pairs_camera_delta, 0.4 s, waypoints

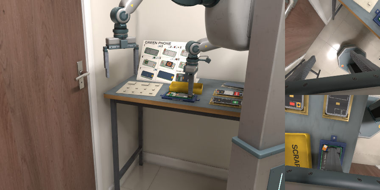R 275 -11 1492, 0 94 34, -37 31 -87, 0. L -96 -102 1217, 0 94 34, 91 -14 39, 128. Base. Camera 534, 0 -94 -34

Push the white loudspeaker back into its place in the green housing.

R: position x=-1 y=+8 z=-2 rotation rx=-0.1 ry=-0.2 rz=+0.1 | L: position x=+0 y=+1 z=+0 rotation rx=+0.1 ry=+0.0 rz=+0.0 | base forward=+0 left=+0 turn_left=+0.0
